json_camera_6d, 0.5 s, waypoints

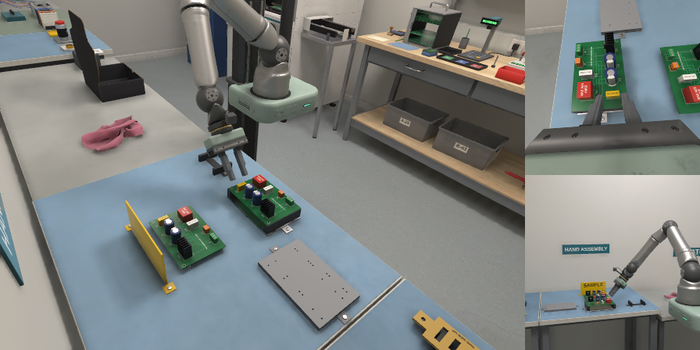R -70 -3 934, 35 94 6, -78 32 -53, 31. Base. Camera 1485, 7 -80 -59
{"arm": {"position": [-0.070, -0.003, 0.934], "rotation": [0.518, -0.135, -0.845, -0.783, 0.324, -0.532], "gripper": 0.031}, "base": [0.000, 0.000, 0.000]}

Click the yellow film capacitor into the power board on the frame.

{"arm": {"position": [-0.054, -0.062, 0.911], "rotation": [0.520, -0.163, -0.839, -0.771, 0.333, -0.543], "gripper": 0.080}, "base": [0.000, 0.000, 0.000]}
